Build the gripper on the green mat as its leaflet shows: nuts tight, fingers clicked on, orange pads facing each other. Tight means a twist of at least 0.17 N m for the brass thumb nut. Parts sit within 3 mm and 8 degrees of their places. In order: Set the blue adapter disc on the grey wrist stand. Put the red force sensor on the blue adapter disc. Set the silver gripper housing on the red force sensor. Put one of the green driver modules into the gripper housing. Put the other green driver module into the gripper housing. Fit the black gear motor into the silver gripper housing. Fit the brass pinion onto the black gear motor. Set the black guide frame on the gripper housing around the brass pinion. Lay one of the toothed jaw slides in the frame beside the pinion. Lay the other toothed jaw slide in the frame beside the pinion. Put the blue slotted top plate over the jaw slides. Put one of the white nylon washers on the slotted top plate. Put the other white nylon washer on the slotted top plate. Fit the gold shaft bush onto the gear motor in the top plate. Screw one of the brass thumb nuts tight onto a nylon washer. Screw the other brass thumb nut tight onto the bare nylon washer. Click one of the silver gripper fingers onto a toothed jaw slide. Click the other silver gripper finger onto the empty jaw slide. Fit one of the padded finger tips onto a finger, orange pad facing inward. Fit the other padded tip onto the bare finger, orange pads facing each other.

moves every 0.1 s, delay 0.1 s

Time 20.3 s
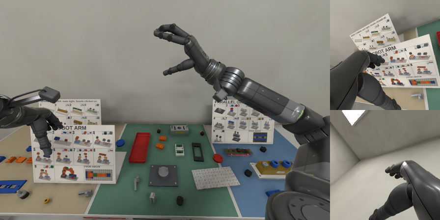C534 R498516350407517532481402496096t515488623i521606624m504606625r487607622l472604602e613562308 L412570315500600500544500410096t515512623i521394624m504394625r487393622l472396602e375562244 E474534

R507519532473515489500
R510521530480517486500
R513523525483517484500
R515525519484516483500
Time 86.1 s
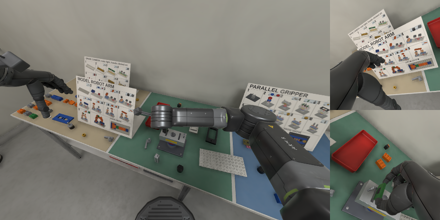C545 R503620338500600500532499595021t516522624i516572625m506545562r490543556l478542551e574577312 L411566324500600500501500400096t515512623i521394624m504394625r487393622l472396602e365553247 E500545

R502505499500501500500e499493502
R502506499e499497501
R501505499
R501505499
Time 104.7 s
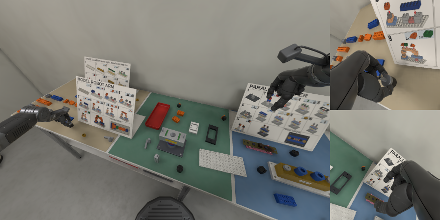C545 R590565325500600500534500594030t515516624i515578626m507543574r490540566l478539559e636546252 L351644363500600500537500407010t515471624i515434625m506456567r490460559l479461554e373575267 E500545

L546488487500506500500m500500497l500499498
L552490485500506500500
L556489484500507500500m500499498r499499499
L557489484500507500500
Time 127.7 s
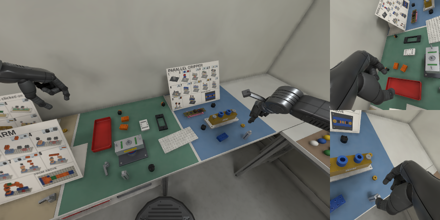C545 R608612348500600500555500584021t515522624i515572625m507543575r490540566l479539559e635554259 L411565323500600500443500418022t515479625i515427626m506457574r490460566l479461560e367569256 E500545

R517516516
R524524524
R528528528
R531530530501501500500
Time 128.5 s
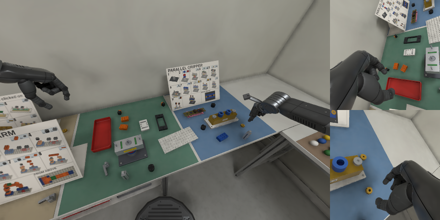C545 R626632366499600499556501583021t515522624i515572625m507543575r490540566l479539559e630559270 L411565323500600500443500418022t515479625i515427626m506457574r490460566l479461560e367569256 E500545

R507532507e491510515
R502519502
hold
R500500499
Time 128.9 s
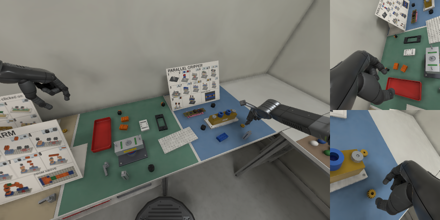C545 R629643369500600500556500583021t515522624i515572625m507543575r490540566l479539559e627564276 L411565323500600500443500418022t515479625i515427626m506457574r490460566l479461560e367569255 E500545

R500499499500500500500
hold
hold
R498508501
R497517501
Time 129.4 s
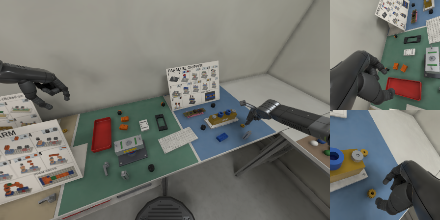C545 R629643369500600500556500583021t515522624i515572625m507543575r490540566l479539559e627564276 L411565323500600500443500418022t515479625i515427626m506457574r490460566l479461560e367569256 E500545

R496523501
R498521501t500502500i500497500
R498516501t500505500i500495500
R499511500
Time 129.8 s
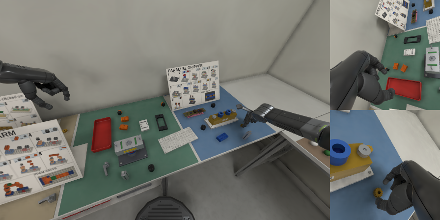C545 R628651369500600500556500583020t515522624i515572625m507543575r490540566l479539559e624568278 L411565323500600500443500418022t515479625i515427626m506457574r490460566l479461560e367569256 E500545

R499505499t500504500i500495500
R500501499t500503500i500495500
R500500499t500503500i500495500
Rt500504500i500494500
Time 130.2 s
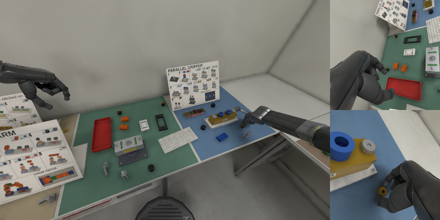C545 R628654369500600500556500583012t515528624i515566626m507543575r490540566l479539559e624569279 L411565323500600500443500418022t515479625i515427626m506457574r490460566l479461560e367569256 E500545

Ri500494500
Rt500499500i501493499
Rt500505499i501492498m500500499
Rt501512496i502487495m500500497r500500497l501500498
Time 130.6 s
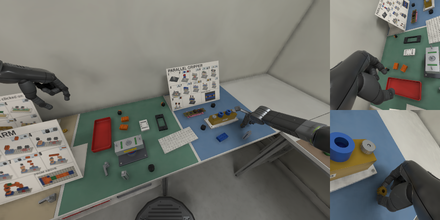C545 R628654370500600500556500583009t515529625i515563626m507543575r490540566l479539559e624569279 L411565323500600500443500418022t515479625i515427626m506457574r490460566l479461560e367569256 E500545

Rt502519494i503484494
R500497499m500500497r500500497l501500497
R500490499i503483494m500500497r500500497l501500497
R497481499m500500497
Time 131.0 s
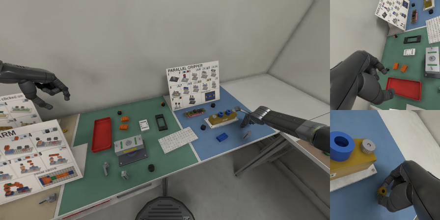C545 R628654369500600500556500583007t515530624i516561626m507544572r490540563l479539557e624569279 L411565323500600500443500418022t515479625i515427626m506457574r490460566l479461560e367569256 E500545

R491474497500498500500m500500497r500500497l500500498
R480472494500496500500m500500497r500500497l500500498
R469472491500493500500
R459474489500491501500m500500497r500501497l500501498e507487491
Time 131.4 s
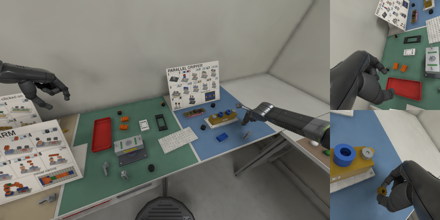C545 R624646368500600500555500584007t515530624i516561625m507544568r490540560l479539554e626566276 L411565323500600500443500418022t515479625i515427626m506457574r490460566l479461560e367569256 E500545

R453473488500490500500e505487494
R450472487500490500500m500500497
R449471486500490500500r500501499l500501499
R448472486499489501500
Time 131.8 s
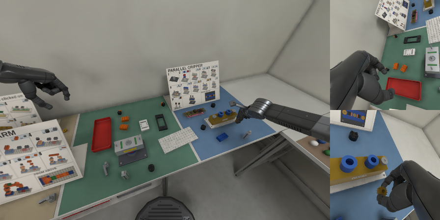C545 R607635364501600501544499590007t515530624i516561625m507544565r490541557l479540552e628561273 L411565323500600500443500418022t515479625i515427626m506457574r490460566l479461560e367569256 E500545

R448471486499489501500m500501499l500501499
R449472486499490500500r499501499l500501499e497491507
R449472487500490500500e496490509
R449472487500489500500e493490513
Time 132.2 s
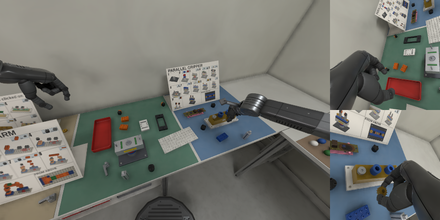C545 R587624358500600500530500595007t515530624i516561625m507545563r490542557l478541551e628558274 L411565323500600500443500418022t515479625i515427626m506457574r490460566l479461560e367569256 E500545

R449472487500489501500e492491514
R449472486499489501500e490490517
R449471486499489500500
R449473486499489500500
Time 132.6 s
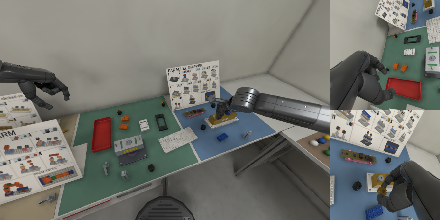C545 R567613353500600501516500599008t515530624i516561625m507545563r490542556l478542551e625554280 L411565323500600500443500418022t515479625i515427626m506457574r490460566l479461560e367569256 E500545

R448473486500490500500
R447479486500490500500
R445484485500489500500e475491528
R444492485500489501500e470492529
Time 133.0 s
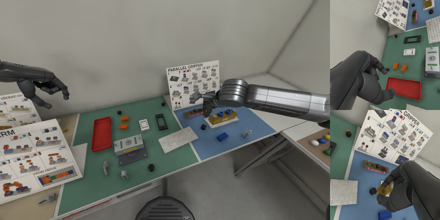C545 R546603348500600500502500600008t515530624i516561625m507545563r490542556l478542551e618550289 L411564323500600500443500418022t515479625i515427626m506457574r490460566l479461560e367568256 E500545

R443498485500489501500e466495530
R444505485500489500500e465499529
R444507484500489500500
R444508484500489500500
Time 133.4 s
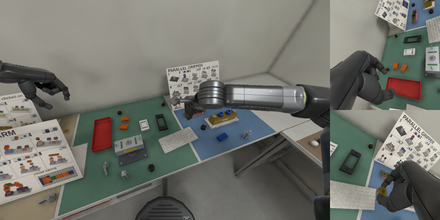C545 R524602342500600500487500599008t515530624i516561625m507545563r490542556l478542551e605549301 L411565323500600500443500418022t515479625i515427626m506457574r490460566l479461560e367569256 E500545

R444508484500490501500
R444508484500490501500e454504521
R445507484500490501500
R445507484500489500500
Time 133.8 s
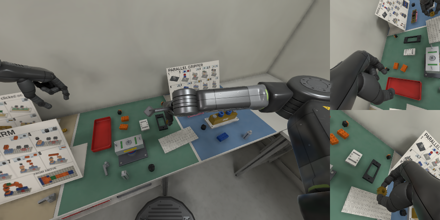C545 R501605336500600500473500596008t515530624i516561625m507545563r490542556l478542551e588550310 L411564323500600500443500418022t515479625i515427626m506457574r490460566l479461560e368568256 E500545

R445508485500489500500
R444507485500489501500e451506510
R444507484500490501500e450505507
R447507484501490501500e451505503 Le500499499
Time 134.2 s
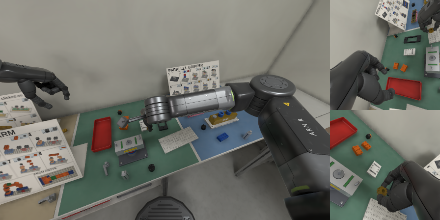C545 R479609330500600500459501591008t515530624i516561625m507545563r490542556l478542551e569553316 L411564323500600500443500418022t515479625i515427626m506457574r490460566l479461560e368568256 E500545

R451507485501491501500e453506500
R461509489501492501500e466511499
R475516492500493501500e479524498
R488517496500494500500t503517495r500501500e491528498
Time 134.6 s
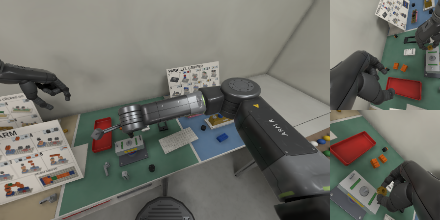C545 R460613324500600500448500585008t515530624i516561625m507545563r490542556l478542551e551556316 L411565323500600500443500418022t515479625i515427626m506457574r490460566l479461560e368569256 E500545

R496509498e497521498
R499504499e497515498
R500501499500500501500e498507499
Re500501500
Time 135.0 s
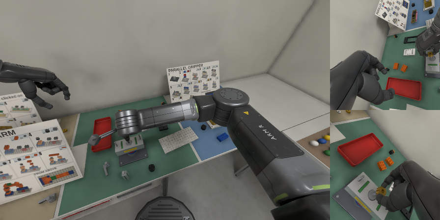C545 R456618323500600500443500582008t517530624i516561625m507545563r490543556l478542551e549564316 L411565323500600500443500418022t515479625i515427626m506457574r490460566l479461560e368569256 E500545

hold
hold
hold
hold
R502499499
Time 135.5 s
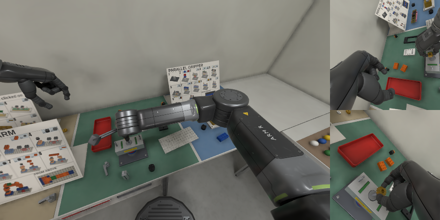C545 R456618323500600500443500582008t517530624i516561625m507545563r490543556l478542551e549564316 L411565323500600500443500418022t515479625i515427626m506457574r490460566l479461560e368569256 E500545

R502498498
hold
hold
R502499499
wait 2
R501501499t500517494e498506499
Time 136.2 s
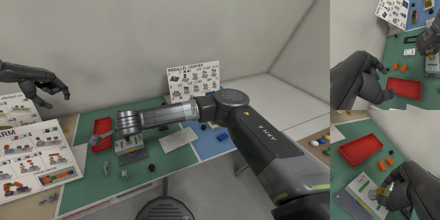C545 R456617323500600500443500582008t517530624i516561625m507545563r490543556l478542551e550564316 L411565323500600500443500418022t515479625i515427626m506457574r490460566l479461560e368569256 E500545

R501504499e498511498
R501506499e497515497
R501505499501500500500e497514497
R501505499
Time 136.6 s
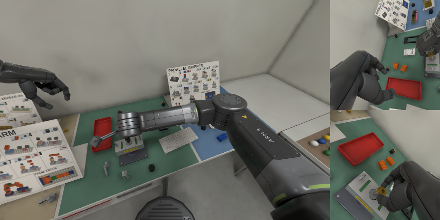C545 R456620323500600500443500582007t516531624i516561625m507545563r490543556l478542551e550568315 L411565323500600500443500418022t515479625i515427626m506457574r490460566l479461560e368569256 E500545

R501505499
R501506499
R501505499
R501505499
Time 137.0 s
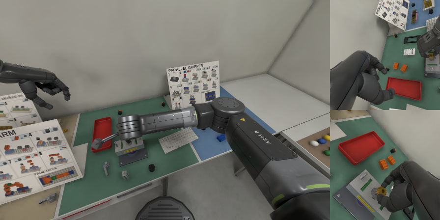C545 R456622323500600501443500582007t515531624i516561625m507545563r490543556l478542551e550571315 L411565323500600500443500418022t515479625i515427626m506457574r490460566l479461560e368569256 E500545

R501505499e500510498
R501506499e500514497
R502505499e499515496
R501505499
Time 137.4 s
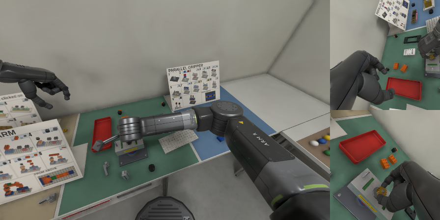C545 R456624323500600501443499582007t515531624i516561625m507545563r490543556l478542551e550574314 L411565323500600500443500418022t515479625i515427626m506457574r490460566l479461560e368569256 E500545

R501505499
R501506499
R501505499t502517495
hold
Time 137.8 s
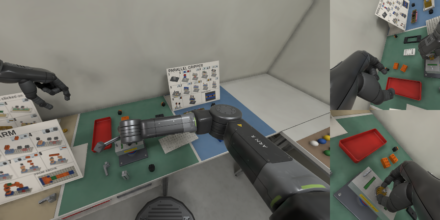C545 R456627323500600501443499582007t515531624i516561625m507545563r490543556l478542551e550578313 L411565323500600500443500418022t515479625i515427626m506457574r490460566l479461560e368569256 E500545

hold
hold
Lt500501500i500499500m500500501
Lt500508501i501490501m499499511
Lt500519501i502480501m499487533
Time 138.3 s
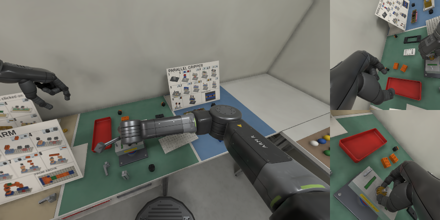C545 R456627323500600501443499582008t516530624i516561625m507545563r490543556l478542551e550578313 L411565323500600500443500418023t515479625i515426626m506457575r490460566l479461560e368569256 E500545

Lt500528499i505475500m498456547
Lt500525498i504479498m500442538
Lt500516497i503487497m501457517
Li504494498m502475502
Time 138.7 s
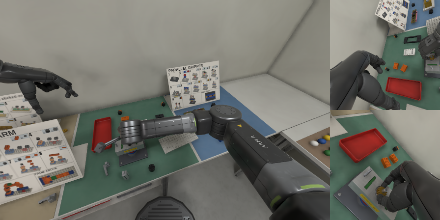C545 R456627323500600501443499582008t516530624i516561625m507545563r490543556l478542551e550578313 L411565323500600500443500418090t515509624i520398625m505410626r490460566l479461560e368569256 E500545

Lm501490499
hold
hold
Lm500499500
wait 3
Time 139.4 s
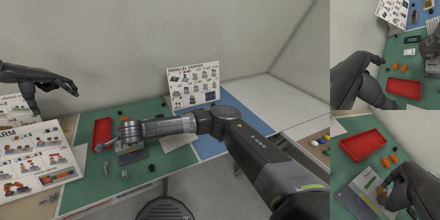C545 R456627323500600501443499582008t516530624i516561625m507545563r490543556l478542551e550578313 L411565323500600500443500418096t515512623i523398626m506394625r490460566l479461560e368569256 E500545

Rt503517495i502485495
Rt501508498i501493498
Rt499500500i501500500
Rt499499500i500501500
Rt500498500i500501500
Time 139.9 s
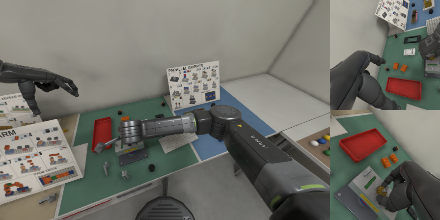C545 R456627323500600501443499582009t516529624i516562626m507545563r490543556l478542551e550578313 L411565323500600500443500418096t515512623i523398626m506394625r490460566l479461560e368569256 E500545

Rt500498500i499502500
Rt500497500i500503500
Rt500495500i500508500m500501503r500500503l500499501
Rt500496500i500509500m500500505r500498506l501498505
Rt500498500i499509500m499500506r500499504l500499504
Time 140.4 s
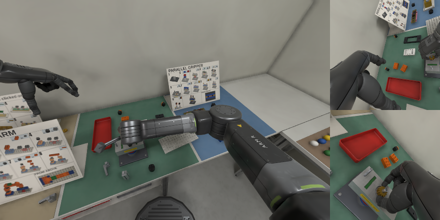C545 R456628323500600501443499582014t515526624i516565625m507545564r490543557l478541551e550578313 L411565323500600500443500418096t515512623i523398626m506394625r490460566l479461560e368569256 E500545

Rm499500506r500498506l500499503 Lt500498501i501498499m500501500
R502493500m499499505r500498504l501498503 L506503502500501500500t500488502i501504500m500507500
R503481500i500499500m500499505r500499504l501499505 L514509507500503500500t500484502i501509500m500512500
R514472500t500506499i500494499m500499502l501500503 L524517514500505500500i500507499m500512500
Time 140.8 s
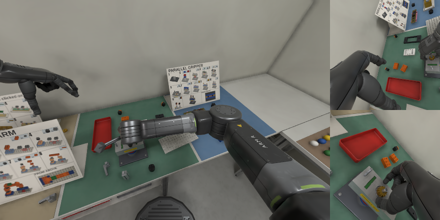C545 R456627323500600501443500582021t515524624i515574625m506545571r490540564l478539556e550578313 L412565324500600500443500418096t515509624i523401626m506396625r490460566l479461560e368569257 E500545

R529471500t500513498i501487498m500500498r500501498l500501499 L532523519500507500500t500498499m500506500
R544473500t500499500i499500500m500500501r500500501l500500501 L538528522500508500500t500498499i500499499m500505500
R552475500t500502500i500496500m500500501r500499500l500500501e547485501 L542530524500508500500t500501500i500499500m500501500
R555476500t500492501i500504501m500500502r500500502e551484498 L543532525501509501500t500493500i500503500m500504500r500500499l500500499
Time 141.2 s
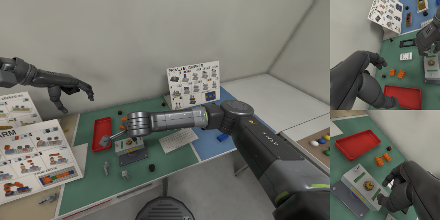C545 R466617323500600501443499582008t515531623i516566624m506544572r490541564l478539558e560573314 L423574331500600500436500423075t515498624i524408626m506407625r490460566l479461560e373575265 E500545

R556476500m500500501e554483494 L543532525501509500500t500499500i500502500r499500500l501500500
R556477499 L542532524501509500500t500495500r500500499
R556476499i499501500 L541532524500509500500t500502500i500501500r500500501
R556476499 L542532524500509500500
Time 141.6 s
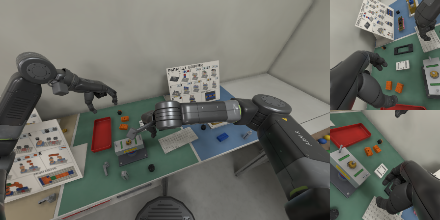C545 R487607323499600501444499583017t515524624i516569625m506543574r490540566l478539559e580567312 L439587341500600500427500432069t515494624i524409626m506411625r490460566l479461559e382584277 E500545

R557476500 L542533525501509500500
R557477500 L543533525501509500500
R556476499 L542532525501509500500
R556476499e548485461 L542532525501509500500r500500499
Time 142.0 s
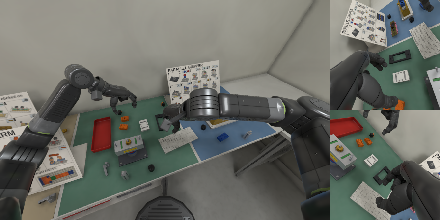C545 R509598324500600501443499582018t515524624i515570625m506543574r490540566l478539559e602562302 L455601351500600500419500442070t515495624i524410626m506411625r490460567l479461560e394591286 E500545

R556476499e547484456 L542532524501509500500
R556476500499500500500 L542532524501509500500
R556476499 L542532525501509500500
R555477500 L541532525501509500500
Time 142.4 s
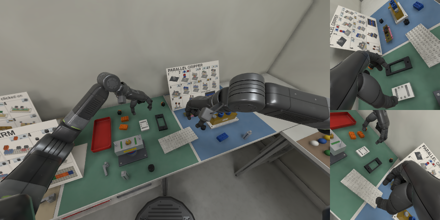C545 R531589324500600501443499582018t515524624i515570625m506543574r490541566l478539559e621557285 L471614361500600500412499452070t515496624i524410626m506411625r490460566l479461560e408595295 E500545

R555477500 L541533526501509500500
R555477500 L537535524501509499500
R555476500 L532537520501509499500
R554476500 L522538514500508499500
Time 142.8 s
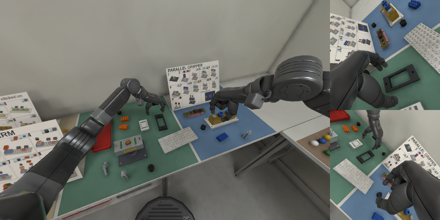C545 R553580324499600500443499582018t515524624i515570625m506543574r490541566l478539559e632554266 L487628372499600500407499464070t515496624i524410626m506411625r490460566l479461560e424595302 E500545

R554476499 L512536508501507500500
R553476499 L503526503501504500500
R551477499 L500512500
R546479500 L499502499
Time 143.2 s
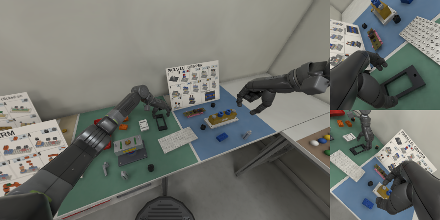C545 R574571325499600500443499582018t515524624i515570625m506543574r490541566l478539559e636553251 L493642376499600500404499473070t515496624i524410626m506411625r490460566l479461560e434596304 E500545

R538483500
R525488500
R511494499
hold
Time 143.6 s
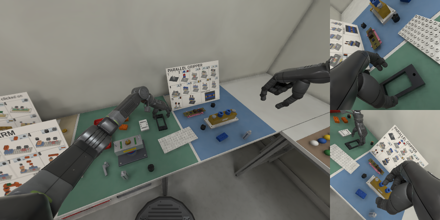C545 R590565325499600500443499582018t515524624i515570625m506543574r490541566l478539559e637552246 L493643376499600500404500473070t515496624i524410626m506411625r490460566l479461560e435596304 E500545

hold
hold
hold
hold
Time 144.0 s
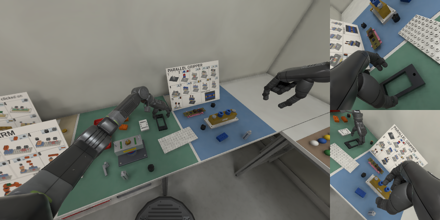C545 R591565325500600500443500582018t515524624i515570625m506543574r490541566l478539559e637552245 L493643376500600500404500473070t515496624i524410626m506411625r490460566l479461560e435596304 E500545

R497499499 L499498499
hold
L498498499
hold
hold
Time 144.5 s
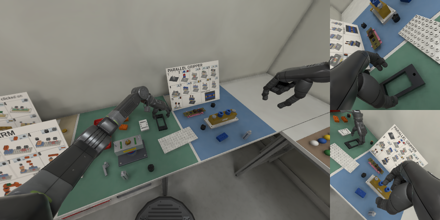C545 R590565325500600500443500582018t515524624i515570625m506543574r490540566l478539559e637552245 L493642376500600500404500473070t515496624i524410626m506411625r490460566l479461560e434596304 E500545

hold
L499508499
L499517499
L499523498
L499521498t500498500i500502500m500503500
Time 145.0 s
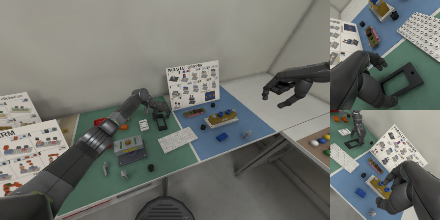C545 R590565325500600500443500582018t515524624i515570625m506543574r490541566l478539559e637552246 L493647376500600500404500473070t515496624i524410626m506411625r490460566l479461560e435597303 E500545

L498517499t500492500i500508500m500508500
L498511499t500488500i500511500m500512500
L499505499t500489500i500511500m500512500
L500502499t500502500i500506500m500501500
